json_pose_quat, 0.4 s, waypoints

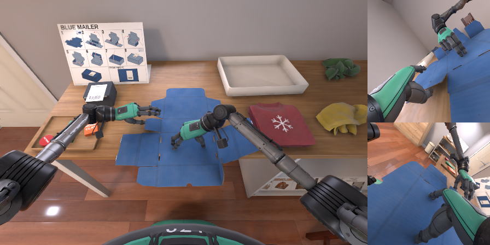R 425 -21 15, 1 4 -100, -2 100 4, 96, tips 15 -13 122, 24 106 124, 7 106 125, -10 40 66, -21 39 60. L 547 169 18, 17 -53 -83, -22 80 -56, 65, tips 15 -45 122, 24 -123 116, 4 -127 121, -10 -40 66, -21 -39 60. Base. Head 0 49. Camera 99 -1 586, 62 0 -79, 0 -100 0
{"right": {"position": [0.425, -0.021, 0.015], "rotation": [0.007, -0.009, 1.000, 0.018], "gripper": 0.096, "thumb": [0.015, -0.013, 0.122], "index": [0.024, 0.106, 0.124], "middle": [0.007, 0.106, 0.125], "ring": [-0.010, 0.040, 0.066], "little": [-0.021, 0.039, 0.060]}, "left": {"position": [0.547, 0.169, 0.018], "rotation": [0.050, -0.132, 0.947, -0.289], "gripper": 0.065, "thumb": [0.015, -0.045, 0.122], "index": [0.024, -0.123, 0.116], "middle": [0.004, -0.127, 0.121], "ring": [-0.010, -0.040, 0.066], "little": [-0.021, -0.039, 0.060]}, "base": [0.000, 0.000, 0.000], "head": [0.000, 0.852]}

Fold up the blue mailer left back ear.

{"right": {"position": [0.423, -0.022, -0.002], "rotation": [-0.002, -0.009, 1.000, 0.002], "thumb": [0.015, -0.008, 0.123], "middle": [0.005, 0.110, 0.127]}, "left": {"position": [0.546, 0.146, 0.025], "rotation": [0.040, -0.118, 0.959, -0.254], "gripper": 0.063, "thumb": [0.017, -0.046, 0.121], "middle": [0.004, -0.126, 0.121], "little": [-0.021, -0.038, 0.060]}, "head": [-0.001, 0.849]}
